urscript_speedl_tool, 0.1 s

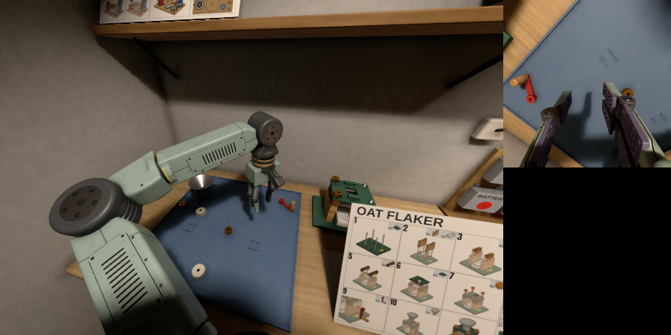R 32 394 396, 0 100 0, -86 0 -51, 44. Base. Camera 550, 0 56 83, 100 0 0

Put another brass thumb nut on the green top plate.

speedl(in_tool([-0.107, 0.175, 0.082, 0.01, 0.08, -1.10]), a=5)
rq_move(162)
set_base([0.000, 0.000, 0.00])
